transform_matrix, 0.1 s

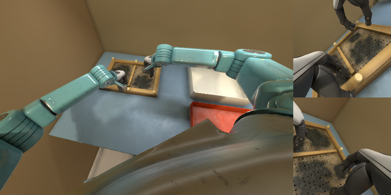R 542 -251 96, 5 0 -100, 99 -10 5, 44, tips 15 18 124, 23 76 126, 6 77 125. L 545 -82 59, 4 -3 -100, -81 58 -5, 48, tips 15 -14 125, 24 -78 126, 6 -77 125. Base. Head -26 57. Camera 120 -30 560, 49 -23 -84, -44 -90 0
right matrix: 0.100 0.994 0.053 0.542 0.995 -0.100 -0.003 -0.251 0.002 0.053 -0.999 0.096; gripper: 0.044; thumb: 0.015 0.018 0.124; index: 0.023 0.076 0.126; middle: 0.006 0.077 0.125
left matrix: -0.580 -0.813 0.040 0.545 -0.814 0.580 -0.028 -0.082 0.000 -0.049 -0.999 0.059; gripper: 0.048; thumb: 0.015 -0.014 0.125; index: 0.024 -0.078 0.126; middle: 0.006 -0.077 0.125
base: 0.000 0.000 0.000
head: -0.450 1.001

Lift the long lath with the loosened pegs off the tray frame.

right matrix: 0.100 0.994 0.053 0.541 0.995 -0.100 -0.003 -0.250 0.002 0.053 -0.999 0.096; gripper: 0.037; thumb: 0.015 0.022 0.124; index: 0.023 0.072 0.125; middle: 0.006 0.074 0.125
left matrix: -0.580 -0.813 0.042 0.547 -0.814 0.580 -0.029 -0.080 -0.001 -0.051 -0.999 0.051; gripper: 0.045; thumb: 0.015 -0.016 0.125; index: 0.024 -0.076 0.125
